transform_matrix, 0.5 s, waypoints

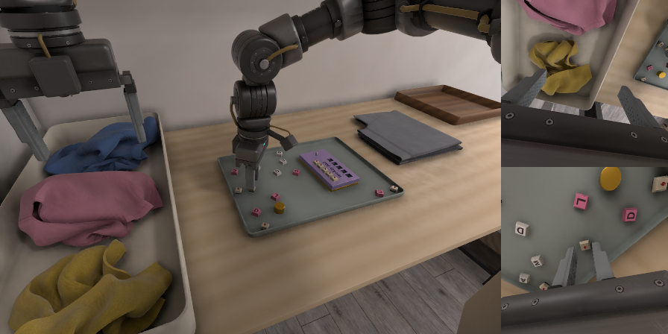R 516 -318 40, 1 0 -100, -47 88 0, 25. L 550 -35 252, 0 0 -100, -36 -93 0, 110. Camera 192 21 423, 56 -58 -59, -71 -70 1
right matrix: -0.884 -0.468 0.006 0.516 -0.468 0.884 0.000 -0.318 -0.005 -0.003 -1.000 0.040; gripper: 0.025
left matrix: 0.933 -0.361 -0.002 0.550 -0.361 -0.933 0.003 -0.035 -0.003 -0.002 -1.000 0.252; gripper: 0.110

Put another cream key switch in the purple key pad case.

right matrix: -0.884 -0.467 0.005 0.516 -0.467 0.884 0.000 -0.317 -0.004 -0.002 -1.000 0.020
